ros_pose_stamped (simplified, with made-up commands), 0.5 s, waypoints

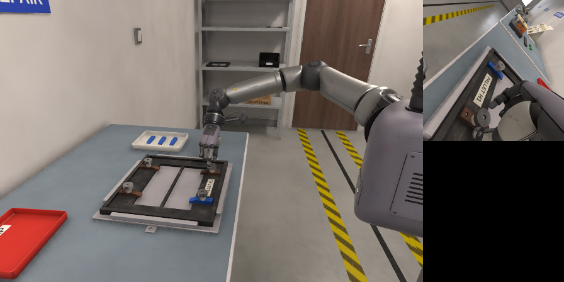R 516 -150 50, 0 0 -100, -9 100 0, 22, tips 13 15 105, 13 63 105, 5 37 62, -9 34 55. Base. Camera 178 555 458, 40 -83 -40, -90 -43 0
pose: {position: {x: 0.5162, y: -0.1498, z: 0.0499}, orientation: {x: -0.044, y: 0.999, z: -0.002, w: 0.002}}
gripper: {position: 0.0220}
thumb: {thumb_x: 0.0128, thumb_y: 0.0154, thumb_z: 0.1045}
index: {index_x: 0.0131, index_y: 0.0632, index_z: 0.1050}
middle: {middle_x: 0.0047, middle_y: 0.0368, middle_z: 0.0620}
ring: {ring_x: -0.0087, ring_y: 0.0337, ring_z: 0.0554}
base: {forward: 0.0000, left: 0.0000, turn_left: 0.000}

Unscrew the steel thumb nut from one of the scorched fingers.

pose: {position: {x: 0.5163, y: -0.1498, z: 0.0416}, orientation: {x: -0.043, y: 0.999, z: -0.001, w: 0.002}}
gripper: {position: 0.0229}
thumb: {thumb_x: 0.0127, thumb_y: 0.0156, thumb_z: 0.1045}
index: {index_x: 0.0129, index_y: 0.0632, index_z: 0.1053}
middle: {middle_x: 0.0047, middle_y: 0.0369, middle_z: 0.0620}
ring: {ring_x: -0.0085, ring_y: 0.0333, ring_z: 0.0554}
